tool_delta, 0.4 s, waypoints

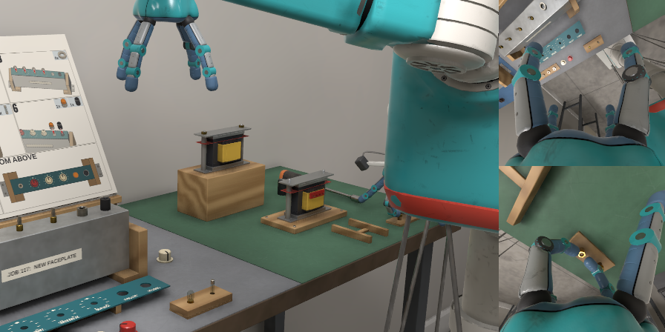R 322 458 1396, -1 100 0, 69 1 72, 15, tips 0 -14 111, 95 0 110, 0 14 111, -94 0 110. L -108 134 971, 0 100 0, 49 0 87, 126, tips 0 73 123, 73 0 123, 0 -73 123, -73 0 123. Base. Camera 1324, 1 25 97, 100 -3 0

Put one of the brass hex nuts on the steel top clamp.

R500500500500500500486t500507500i502500499m500492500r497500497 L500500500 B500500500
